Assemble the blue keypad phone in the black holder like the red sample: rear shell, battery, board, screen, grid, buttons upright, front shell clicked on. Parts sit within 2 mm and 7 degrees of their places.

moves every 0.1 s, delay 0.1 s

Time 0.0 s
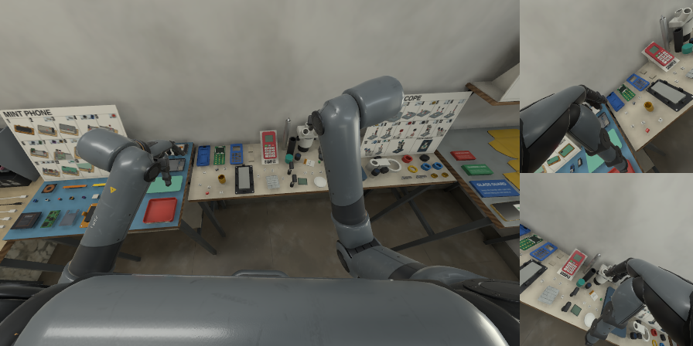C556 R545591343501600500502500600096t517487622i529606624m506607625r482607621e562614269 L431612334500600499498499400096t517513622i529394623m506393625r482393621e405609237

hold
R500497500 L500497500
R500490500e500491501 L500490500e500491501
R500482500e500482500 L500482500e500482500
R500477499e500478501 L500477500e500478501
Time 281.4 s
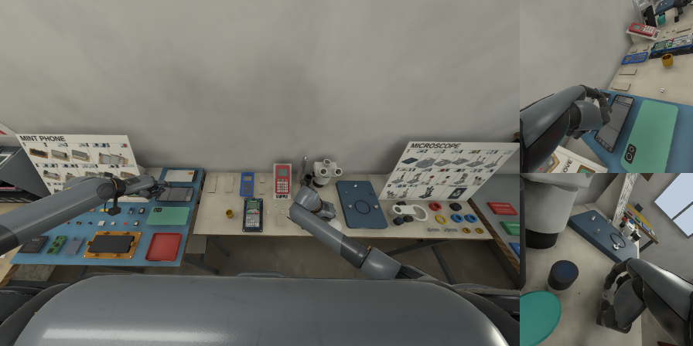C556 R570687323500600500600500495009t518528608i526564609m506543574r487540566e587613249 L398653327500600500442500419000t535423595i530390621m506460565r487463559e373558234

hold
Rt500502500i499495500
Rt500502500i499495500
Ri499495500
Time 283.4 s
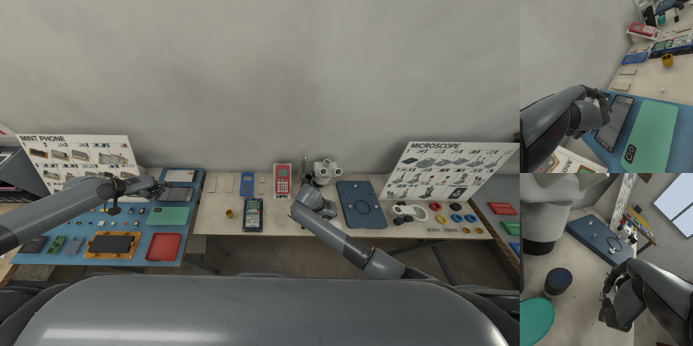C556 R570681322500600500600500497000t517533608i525556609m506544567r487541560e588613248 L397653327500600500442500419000t535423595i530390621m506460565r487463559e373558234

R487458499500486500500e515492499
R480458498500479500500e519489501
R475466497500474500500e518489502
R473476497500471500500e516489503
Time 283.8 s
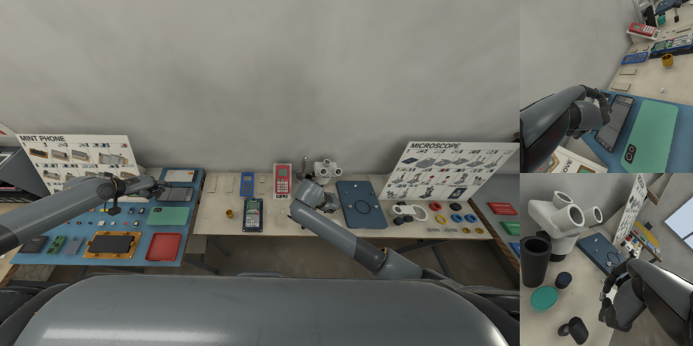C556 R563663322500600501598500521000t517533608i525556609m506544567r487541560e594610247 L397653327500600500442500419000t535423595i530390621m506460565r487463559e373558234

R472485497499470500500e514489504
R472490497499470501500e513489505
R472495497500470501500e513489505
R473498497500471501500e512489506
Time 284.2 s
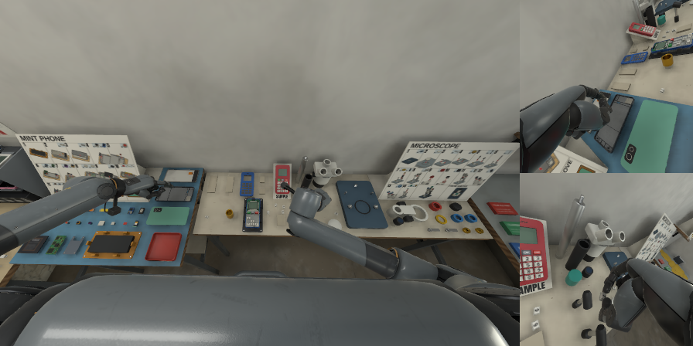C556 R551657321500600500579500562000t517533608i525556609m506544567r487541560e601605249 L397653327500600500442500419000t535423595i530390621m506460565r487463559e373558234

R473499497500471501500e510489507
R472499497500470501500e510489507
R472500497500470501500e509489508
R472500497500470501500e508489509
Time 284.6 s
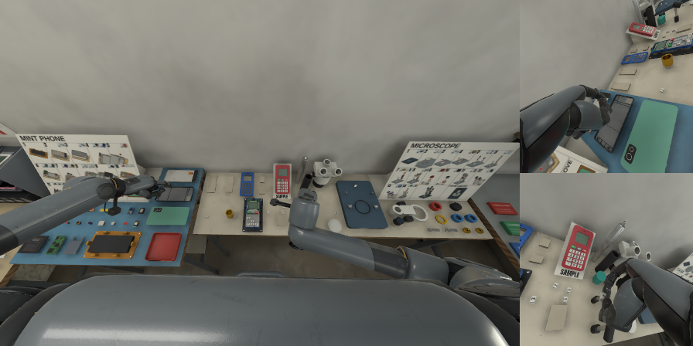C556 R538657320501600499544500590000t517533608i525556609m506544567r487541560e605600252 L397653327500600500442500419000t535423595i530390621m506460565r487463559e373558234

R472501497500470501500e507490511
R473500497500471501500e506490512
R472500498500471501500e504490513
R472500498500470501500e503489515
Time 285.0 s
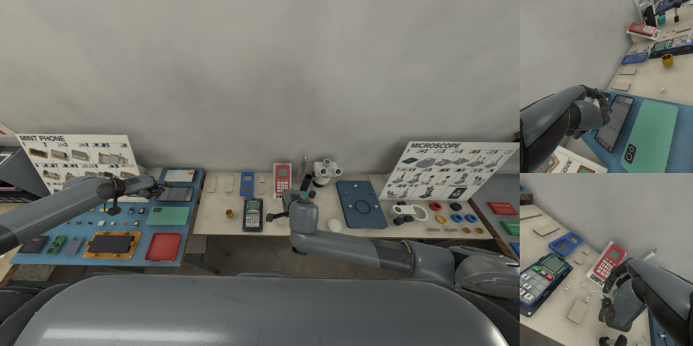C556 R526657318501600499500501600000t517533608i525556609m506544567r487541560e608596257 L397653327500600500442500419000t535423595i530390621m506460565r487463559e373558234

R473500497500470501500e502490517
R472500497500470501500e500490519
R472500498500470501500e498489522
R472500498500471501500t501503499i500496498e496488525
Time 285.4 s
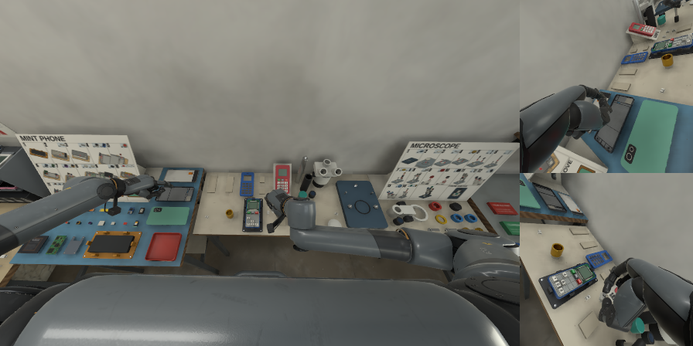C556 R514657317501600500455500589000t517533608i525556609m506544567r487541560e608592264 L397653327500600500442500419000t535423595i530390621m506460565r487463559e373558234

R472500498499471501500
R472500498499470501500
R472503498499470501500
R472508498499470501500
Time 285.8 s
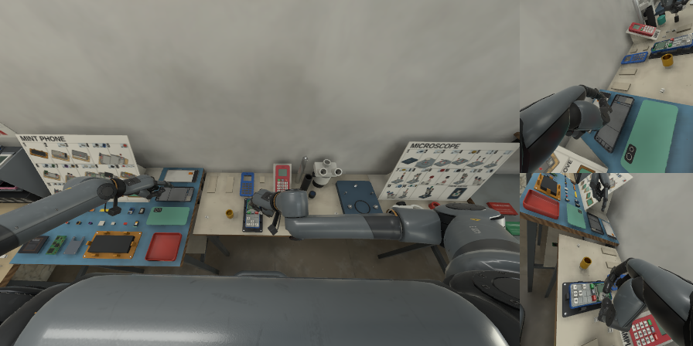C556 R501657316501600500421501561000t517533608i525556609m506544567r487541560e605587276 L397654327500600500442500419000t535423595i530390621m506460565r487463559e373558234

R473518498500471501500
R475528498500474501500
R482532499499482501500
R490532500499490500500
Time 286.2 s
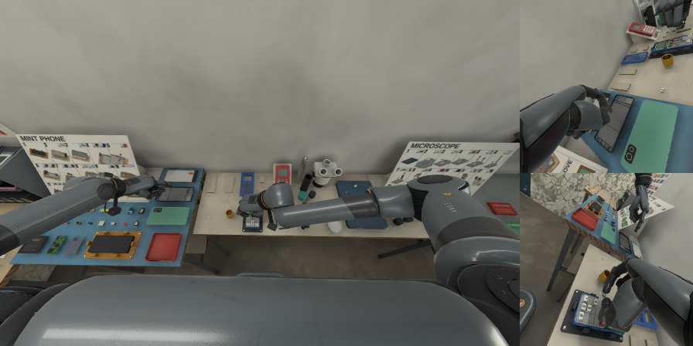C556 R491665315501600501404501527000t517533608i525556609m506544567r487541560e595582291 L397654327500600500442500419000t535423595i530390621m506460565r487463559e373558234

R497525500500496500500
R499516500
R500508500
hold
